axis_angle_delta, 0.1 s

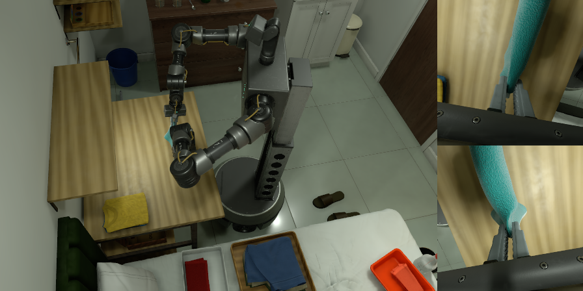R 482 9 915, 11 13 -99, 95 29 14, 9. L 416 229 916, 18 -13 -98, -95 -29 -14, 12. Base. Camera 255 1177 2429, -1 -57 -82, -100 -5 5

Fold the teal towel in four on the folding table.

right position: 0.1 -0.1 0.0; rotation: -0.09 -0.08 0.99 0.2; gripper: 0.6
left position: 0.2 -0.2 0.1; gripper: 0.8
base: 0.0 0.0 0.0
